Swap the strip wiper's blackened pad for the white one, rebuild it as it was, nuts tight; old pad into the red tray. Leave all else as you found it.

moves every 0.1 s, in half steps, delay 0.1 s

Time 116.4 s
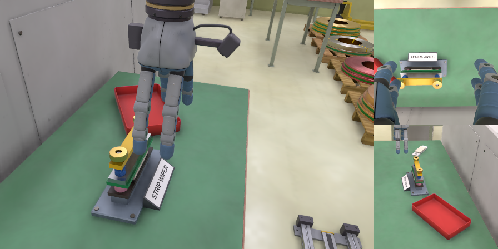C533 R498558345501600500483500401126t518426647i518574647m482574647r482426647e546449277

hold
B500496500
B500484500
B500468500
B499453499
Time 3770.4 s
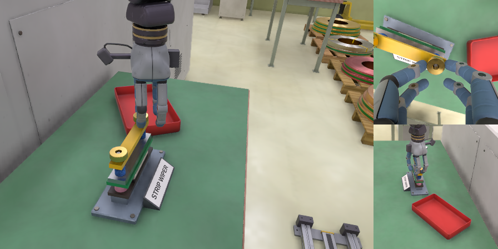C533 R488576377500600500479500598027t519479647i518522647m482520647r482480646e540455323

Rt500508497i500486496m500489496r500512496
Rt500511496i500483494m500486494r500515494
Rr500511496
R500500500500494500500t500512496i500482493m500492497r500508497
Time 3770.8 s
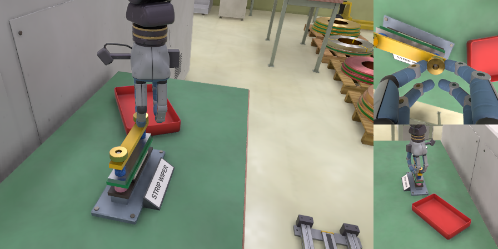C533 R488576377500600500479500598024t519480646i518521646m482508642r482493641e540455323

R498500502500486500500i500482494r500504500
R498500504500470500500m500497500
R497500506500450500500
R495500509502426500500
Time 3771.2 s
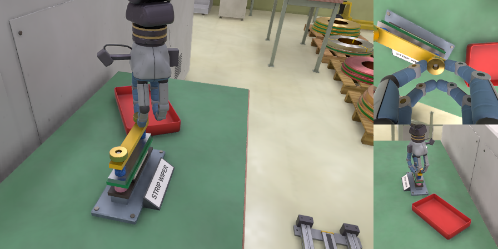C533 R487576377500600500460500592024t519481646i518521646m482508642r482494642e540456324

R493500511502408500500t499509497i500484495m500499500r500501500
R491500513502396500500t499508498i500486496m500501500r500499500
R487500510500392500500t499507498i500487496r500498501
R485500508500392500500t499507498i500489496m500502501r500497501
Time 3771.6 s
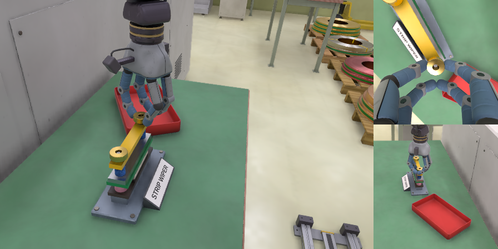C533 R485576379500600500411500546024t519480646i518520647m482509643r482493643e538457325

R485500506502392500500t499506498i500490497m500503501r500496501
R484500502502392500500t499505498i501492497m500504501r500496501
R484498500502392500500i501492498m500504501r500496501
R484500498500392500500m500502500r500498500
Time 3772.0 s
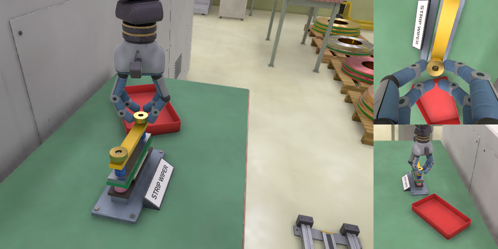C533 R482576380500600500404500473025t519479647i518521646m482512644r482489644e537458326

R485500492500392500500t499508497i501488496m500497499r500502499
R485500492500392502500t499509497i501487496m500496499r500504498
R488498487502392502500t500510496i501486495m500495498r500505498
R492498485502392502500t500511497i501485495m500495499r500505499
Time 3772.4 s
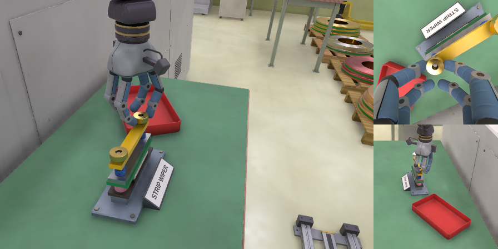C533 R480576378500600500448500415024t519479646i518520646m482509643r482492643e535458325

R492500485502392500500t499512496i501484494m500495498r500505498
R498500482500392500500i501484494
R500500482500390500500t499511496i501485494m500498499r500502499
R500500484500400500500t499510497i501487496m500499500r500500501
